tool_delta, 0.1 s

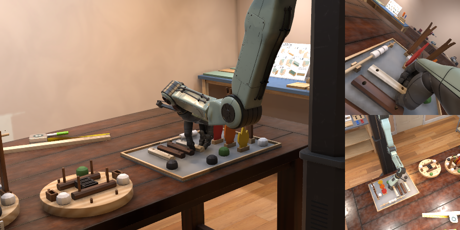R 70 567 1732, 0 100 0, 76 0 65, 31, tips 20 31 148, 31 82 150, 8 81 150, -14 48 80. Base. Camera 1504, -1 25 97, 100 5 0

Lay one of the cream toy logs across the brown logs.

R500500500500500500492t500504501i500495500m500495500r500500500
